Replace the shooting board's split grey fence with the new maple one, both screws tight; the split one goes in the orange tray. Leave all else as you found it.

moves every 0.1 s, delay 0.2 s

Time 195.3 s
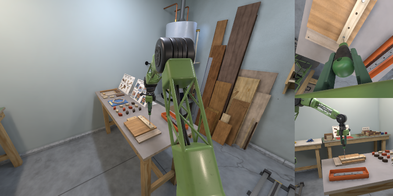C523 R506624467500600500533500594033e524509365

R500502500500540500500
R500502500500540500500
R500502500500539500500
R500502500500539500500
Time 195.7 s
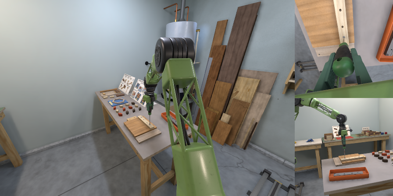C523 R506624467500600500581500558033e524509365

R500501500500539500500
R500501500500539500500
R500502500500540500500
R500502500500540500500
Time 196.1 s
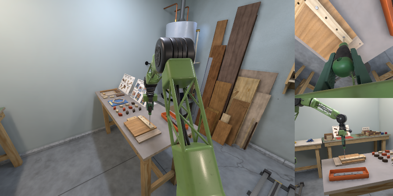C523 R506624467500600500600500502033e524509365

R500501500500539500500
R500501500500539500500
R500501500500539500500
R500501500500539500500
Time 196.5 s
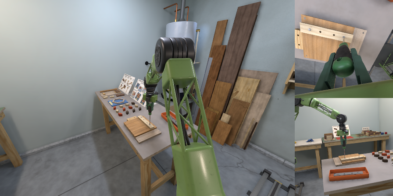C523 R506624467500600500583500444033e524509365

R500501500500539500500
R500501500500540500500
R500502500500540500500
R500502500500539500500
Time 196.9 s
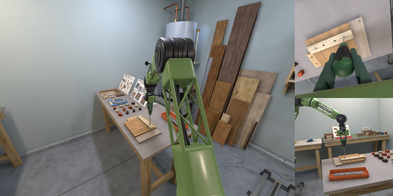C523 R506624467500600500536500407033e524509365

R500501500500539500500
R500501500500539500500
R500501500500539500500
R500501500500539500500
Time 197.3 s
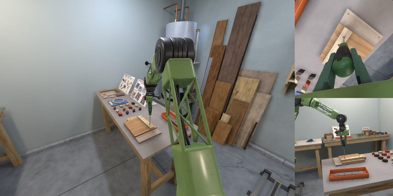C523 R506624467500600500476500403033e524509365

R500502500500539500500
R500502500500539500500
R500502500500539500500
R500502500500529500500
